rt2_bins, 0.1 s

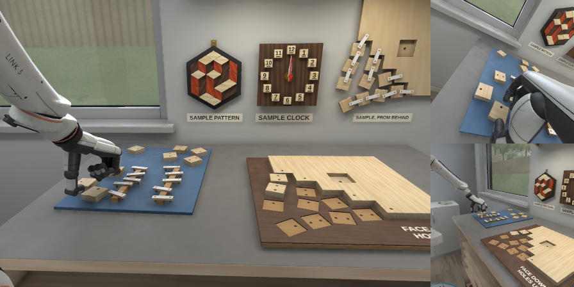R 585 -54 44, 10 11 -99, 80 -60 1, 29, tips 23 32 155, 24 101 157, 9 62 106, -14 57 94, -31 56 84. Base. Camera -145 -185 389, 90 -28 -32, -30 -95 -1

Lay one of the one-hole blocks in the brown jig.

0 129 127 126 129 128 128 202 128 128 128 128 128 128 128 128 128 128 128 128 128 128 128 128 128 128
